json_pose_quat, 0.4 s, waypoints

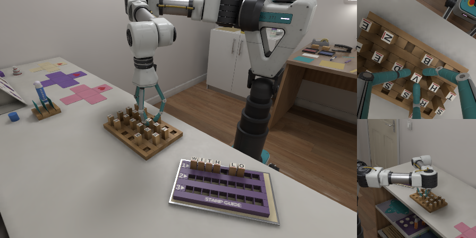R 524 -244 56, 0 0 -100, 10 100 0, 27, tips 0 -20 199, 18 10 200, -17 10 200. Base. Camera 950 221 477, -66 -51 -56, -61 79 0
{"arm": {"position": [0.524, -0.244, 0.056], "rotation": [0.001, 0.048, 0.999, 0.000], "gripper": 0.027, "thumb": [0.000, -0.020, 0.199], "index": [0.018, 0.010, 0.200], "middle": [-0.017, 0.010, 0.200]}, "base": [0.000, 0.000, 0.000]}

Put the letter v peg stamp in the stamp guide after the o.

{"arm": {"position": [0.523, -0.244, 0.056], "gripper": 0.004, "thumb": [0.000, -0.013, 0.199], "index": [0.011, 0.006, 0.199], "middle": [-0.011, 0.007, 0.200]}}
